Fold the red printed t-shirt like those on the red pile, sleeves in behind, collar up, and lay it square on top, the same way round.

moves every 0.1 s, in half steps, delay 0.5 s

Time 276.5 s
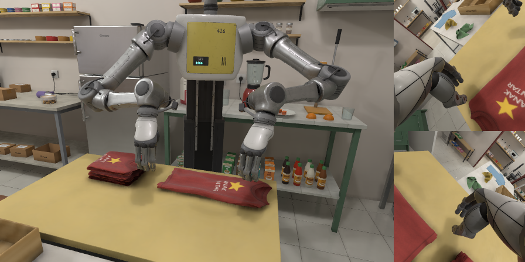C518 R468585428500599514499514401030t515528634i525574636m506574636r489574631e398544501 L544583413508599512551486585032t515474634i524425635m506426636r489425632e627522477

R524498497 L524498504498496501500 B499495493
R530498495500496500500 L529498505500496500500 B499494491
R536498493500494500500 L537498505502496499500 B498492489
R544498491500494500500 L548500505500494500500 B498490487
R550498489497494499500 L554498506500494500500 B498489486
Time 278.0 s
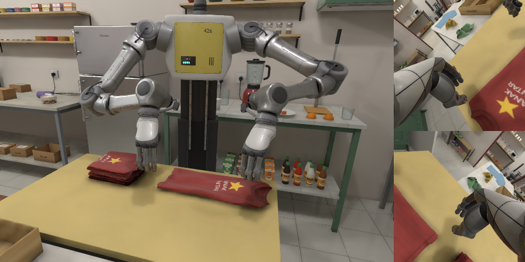C518 R468585428500599514498514401030t515528634i525574636m506574636r489574631e399549499 L545583413507599512551486585032t515474634i524425635m506426636r489425632e626518481

R573498484497490499500e551492465 L576498508500490500500 B496485478
R570498486497492499500 L574498507500492500500 B496485479
R566496488499492498500 L570498509500492500500 B497486480
R561496487500492500500 L565498508500492500500 B497486481
R556498488500494500500 L561498506500494500500 B497487482
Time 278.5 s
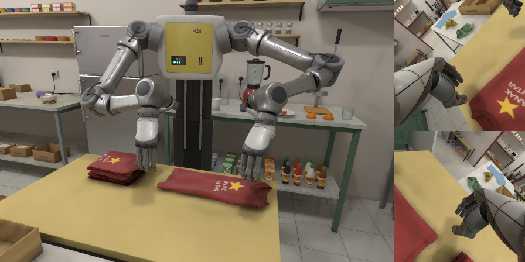C518 R468585428500599515498515401030t515528634i525574636m506574636r489574631e400549500 L545583412507599512551486585032t515474634i524425635m506426636r489425632e622511482

R553498490499494498500 L556498506501494497500 B497488484
R547498491499494498500 L548496505499494498500 B498490486
R541498493499494498500 L544498505500494500500 B498491488
R532498494 L537498505 B498493489
R526498495498498501500e519490485 L528498503500498500500 B498494491
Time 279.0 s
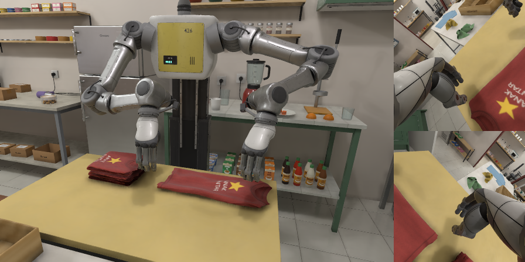C518 R468585428500599514499514401030t515528634i525574636m506574636r489574631e401548501 L544583412507599512551486585032t515474634i524425635m506426636r489425632e618505485

R518498498498498501500 L519498504500496500500 B499496494
R512498500 L512498504 B500497496
hold
R500498500
hold
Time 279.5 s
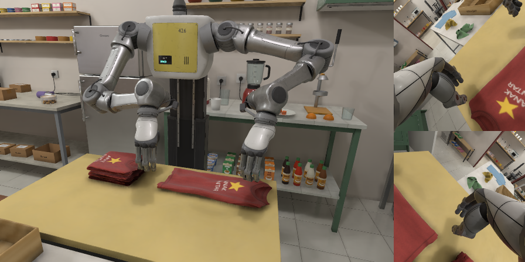C518 R468585428500599514498514401030t515528634i525574636m506574636r489574631e401546503 L544583412507599512551486585032t515474634i524425635m506426636r489425632e614500486

hold
hold
hold
R508498502500494500500t500497500i500503500m500502500r500503500 L496498512500506500500t499503500i500497501m500496500r500496500
R518498503499488498500t499494500i500506500m500506500r500507500 L492498522498514501500t499507500i500493501m500492500r500492500
